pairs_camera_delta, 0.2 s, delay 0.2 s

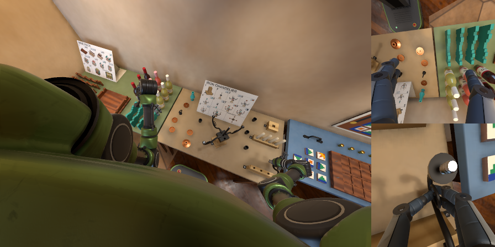R 668 305 926, 32 34 89, 85 32 -43, 0, tips 0 -6 144, 12 6 146, -12 6 146. L -228 -107 803, 3 44 90, -82 -50 27, 126, tips 0 75 145, 12 -74 147, -12 -74 147. Base. Camera 1828, 0 -42 -91

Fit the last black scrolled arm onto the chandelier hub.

R: position x=+0 y=-11 z=-25 rotation rx=+0.0 ry=-0.2 rz=-0.4 thumb thumb_x=+0 thumb_y=+17 thumb_z=-9 index index_x=+0 index_y=-16 index_z=-7 middle middle_x=+0 middle_y=-15 middle_z=-7 | L: position x=+0 y=+0 z=+0 rotation rx=+0.0 ry=+0.1 rz=+0.0 | base forward=+0 left=+0 turn_left=+0.0
